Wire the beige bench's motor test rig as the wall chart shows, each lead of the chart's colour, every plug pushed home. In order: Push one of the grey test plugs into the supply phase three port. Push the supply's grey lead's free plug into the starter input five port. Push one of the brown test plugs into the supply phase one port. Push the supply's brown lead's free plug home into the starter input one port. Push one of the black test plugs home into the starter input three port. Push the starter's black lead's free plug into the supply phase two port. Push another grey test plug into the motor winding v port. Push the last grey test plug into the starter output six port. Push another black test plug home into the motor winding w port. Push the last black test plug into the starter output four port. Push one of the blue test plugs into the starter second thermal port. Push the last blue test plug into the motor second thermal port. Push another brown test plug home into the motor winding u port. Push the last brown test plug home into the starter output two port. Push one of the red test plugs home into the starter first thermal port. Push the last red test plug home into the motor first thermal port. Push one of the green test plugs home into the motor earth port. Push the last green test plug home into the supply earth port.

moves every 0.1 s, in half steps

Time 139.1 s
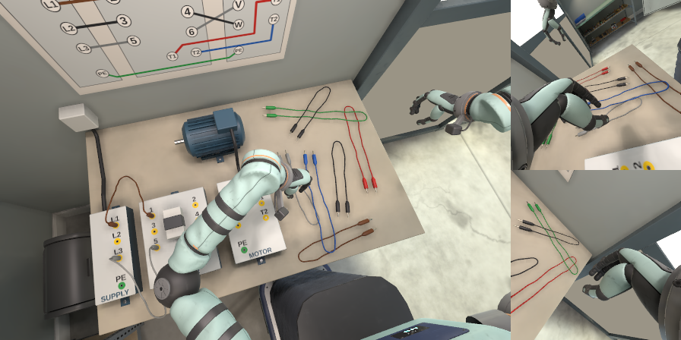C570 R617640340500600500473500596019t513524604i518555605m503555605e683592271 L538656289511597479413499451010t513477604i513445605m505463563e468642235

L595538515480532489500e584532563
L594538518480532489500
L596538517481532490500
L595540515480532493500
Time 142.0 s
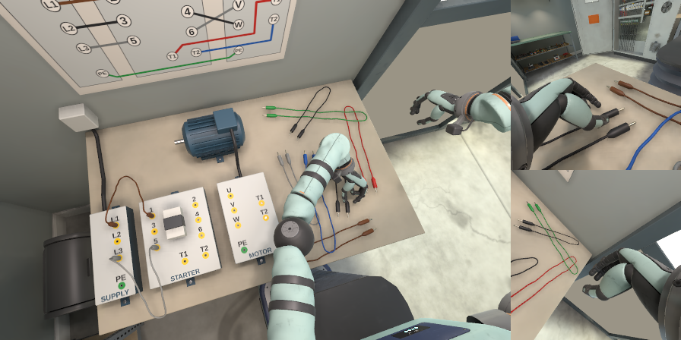C570 R618640340500600500473500596019t513524604i518555605m503555605e683592271 L586690292497580440400500505010t513477604i513445605m505463563e529644258

L497516486
L497512488
L498510490
hold
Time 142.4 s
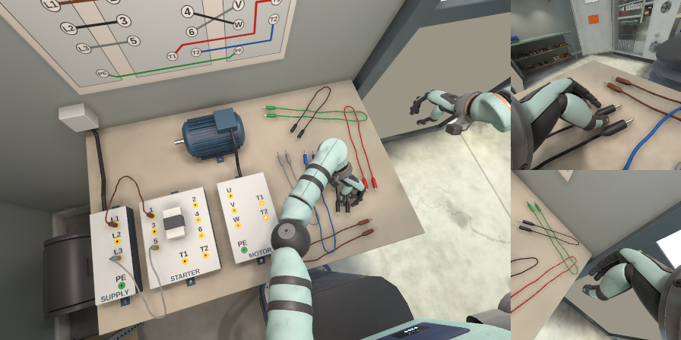C570 R618640340500600500473500596019t513524604i518555605m503555605e683592271 L586693290497580440400501505010t513477604i513445605m505463563e528647258

hold
L498498494
Lt500495500i500504500
hold
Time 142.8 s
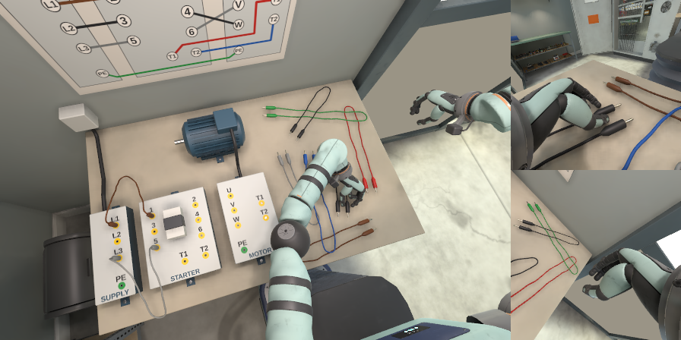C570 R618640340500600500473500596019t513524604i518555605m503555605e683592271 L586693290497580440400500505008t513475604i513447605m505463563e528647258

Li500504500
L498498496t499495500i500505500
Li500505500
Lt499500500
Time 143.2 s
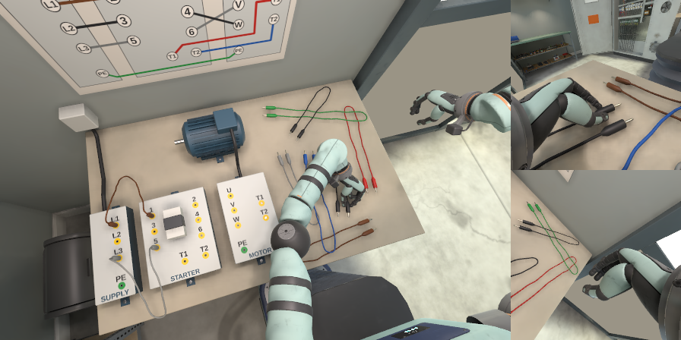C570 R618640340500600500473500596019t513524604i518555605m503555605e683592271 L586693290497580440400501505003t514473605i513450606m505463563e528647258

Lt500490496i502510496m500500499
Lt501479491i504520490m500500497
Lt503470486i506526485
Lt502474488i505522488m500500497
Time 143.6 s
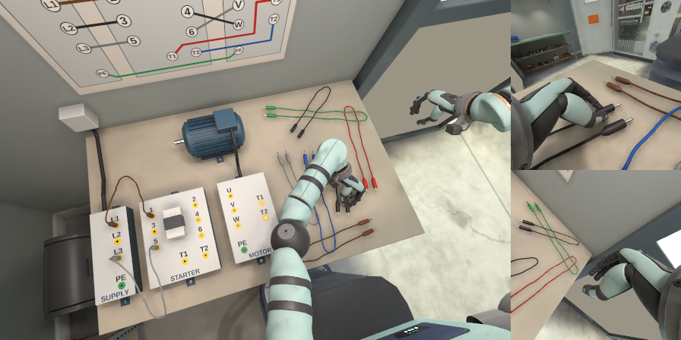C570 R618640340500600500473500596019t513524604i518555605m503555605e683592272 L586693290497580440400500505001t514471604i514453605m505463560e528647258

Lt501482493i503515493m500500497
Lt500487496i502510496
Lt500488496i502511496m500500497
hold
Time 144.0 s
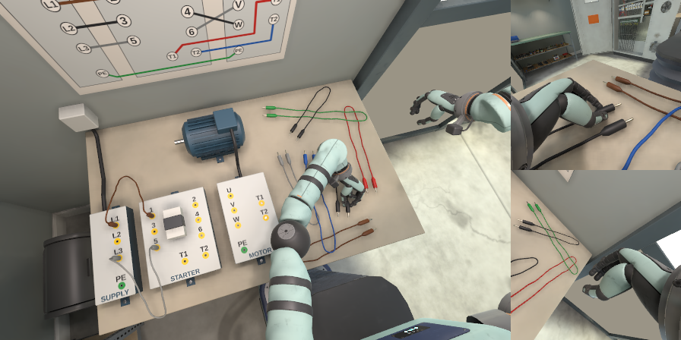C570 R618640340500600500473500596019t513524604i518555605m503555605e683592271 L586693290497580440400500505001t514471604i514451605m505463557e528647258

Lm500500497
hold
hold
Lm500500498
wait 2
L498484496
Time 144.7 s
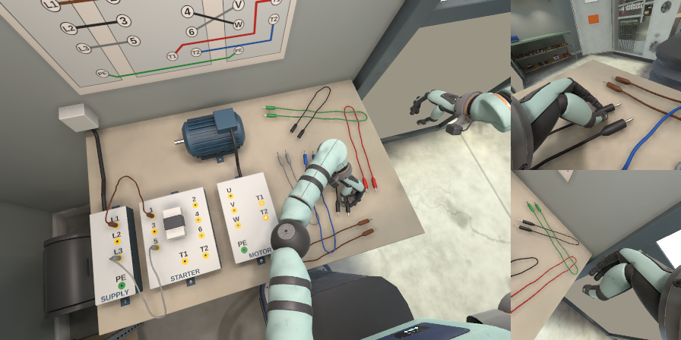C570 R618640340500600500473500596019t513524604i518555605m503555605e683592271 L586693290497580440400500505001t514471604i514451605m505463553e528647258

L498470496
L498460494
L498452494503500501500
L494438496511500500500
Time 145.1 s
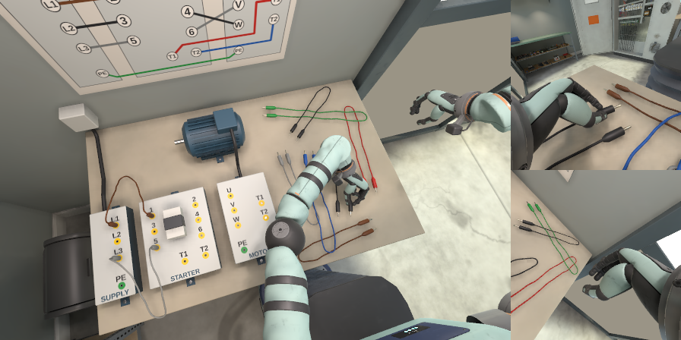C570 R618640340500600500473500596019t513524604i518555605m503555605e683592271 L586686290497581441400500505000t513470604i514452605m505463553e524645259

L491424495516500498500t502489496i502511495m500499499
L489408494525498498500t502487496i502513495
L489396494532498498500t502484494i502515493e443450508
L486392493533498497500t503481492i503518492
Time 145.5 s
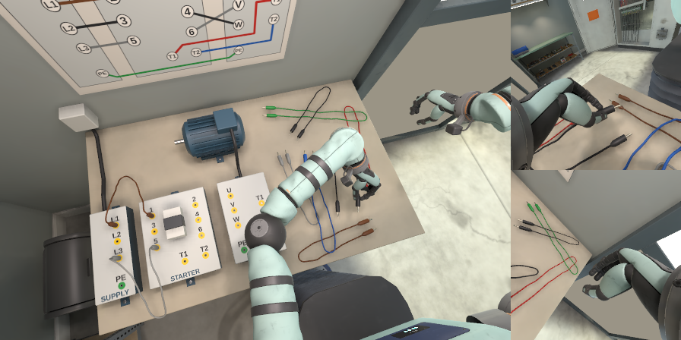C570 R618640340500600500473500596019t513524604i518555605m503555605e683592271 L584667290498590457400500504000t513470604i514453605m505462552e511637260

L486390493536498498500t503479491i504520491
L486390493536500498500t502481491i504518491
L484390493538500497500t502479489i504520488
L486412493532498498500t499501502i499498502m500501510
